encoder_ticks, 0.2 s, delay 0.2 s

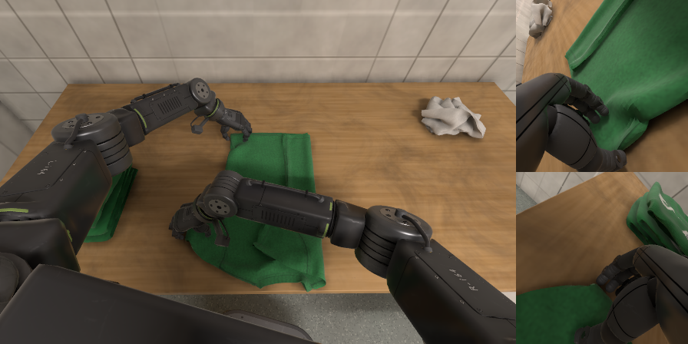R joints 51 -5 -89 84 63 -54 -21, 302 226 821, 0 0 -100, -26 96 0, 51, tips 13 7 105, 18 71 105, 3 71 105, -10 72 102, -23 73 92. L joints 64 32 -79 46 112 -53 -82, 632 219 821, 13 4 -99, -24 97 0, 41, tips 13 -13 104, 18 -66 105, 3 -66 105, -11 -67 102, -23 -69 92. Torso joints 751. Base. Head 14 55. Camera 124 20 1410, 55 14 -82, 24 -97 0
2628,1994,1030,3001,2763,1430,1812,51,13,7,105,18,71,105,3,71,105,-10,72,102,-23,73,92,2774,2411,1149,2574,3328,1447,1115,41,13,-13,104,18,-66,105,3,-66,105,-11,-67,102,-23,-69,92,751,0,0,2048,2208,2674

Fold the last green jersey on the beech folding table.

2624,1992,1028,2991,2763,1436,1805,51,13,8,105,18,71,105,3,72,105,-10,71,102,-23,73,92,2770,2404,1153,2559,3330,1446,1104,41,13,-12,104,18,-66,105,3,-67,105,-11,-67,102,-23,-69,92,751,0,0,2048,2210,2674
